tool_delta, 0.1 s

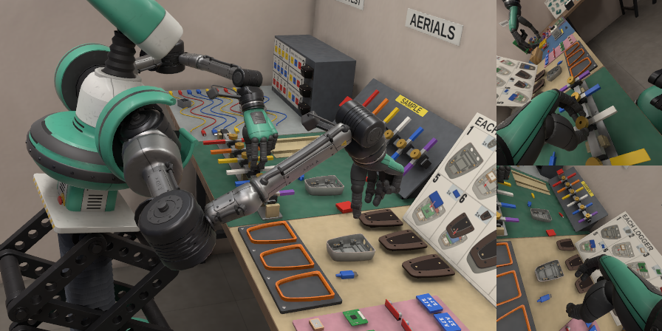R 238 497 909, 0 100 0, 61 0 80, 50, tips 15 14 125, 24 79 125, 7 80 125, -10 41 66, -21 40 59. L 35 598 1295, 0 100 0, -36 0 93, 17, tips 16 -32 124, 24 -64 125, 6 -63 125, -10 -42 56, -22 -41 51. Base. Camera 670, 1 42 91, 100 -4 0

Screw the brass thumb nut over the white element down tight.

R500499500500500500501t500501500i500500500m500500500r500500500l500500499 L500499499500500557485t500483494i499507497m500509497r500500500l501500501 B500500500
